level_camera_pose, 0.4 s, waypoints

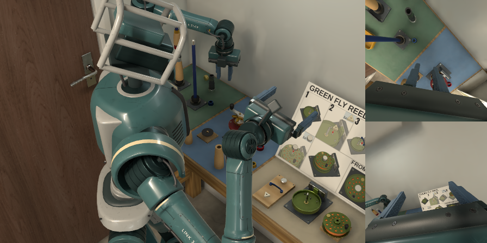R 230 781 962, 67 7 74, 72 14 -68, 110. L 109 1141 1588, 1 100 7, 95 1 -32, 32. Base. Camera 1336, -3 65 76, 100 4 0
R557695491567507574572514432110 L527785647501600507595501468032 B500500500

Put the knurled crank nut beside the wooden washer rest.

L525776660503599514551510414032
